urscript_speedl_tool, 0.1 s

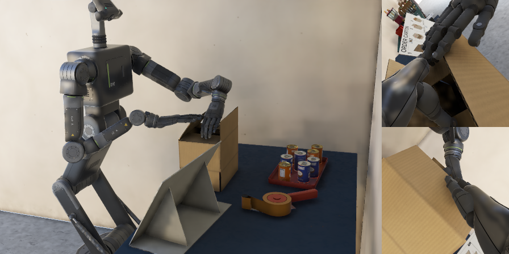R -43 613 1841, 62 78 -7, 78 -62 4, 31, tips 56 104 75, 27 145 95, 4 153 102, -17 145 98, -39 124 85. L 66 613 1854, 0 100 0, 40 0 92, 96, tips 14 36 106, 21 -129 107, 4 -130 109, -13 -131 104, -31 -125 84. Base. Camera 1592, -1 30 95, 100 4 0

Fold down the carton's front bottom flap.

speedl(in_tool([-0.009, -0.011, 0.081, 0.57, 0.24, 0.05]), a=5) # right
rq_move(176) # right
set_thumb([0.000, 0.000, 0.000]) # right
set_index([0.000, 0.000, 0.000]) # right
set_middle([0.000, 0.000, 0.000]) # right
set_ring([0.000, 0.000, 0.000]) # right
set_little([0.000, 0.000, 0.000]) # right
speedl(in_tool([0.004, 0.023, -0.261, 0.00, 0.00, 0.00]), a=5) # left
rq_move(0) # left
set_thumb([0.000, 0.000, 0.000]) # left
set_index([0.000, 0.000, 0.000]) # left
set_middle([-0.001, -0.007, -0.018]) # left
set_ring([0.000, 0.000, 0.000]) # left
set_little([0.000, 0.000, 0.000]) # left
set_base([0.000, 0.000, 0.00])
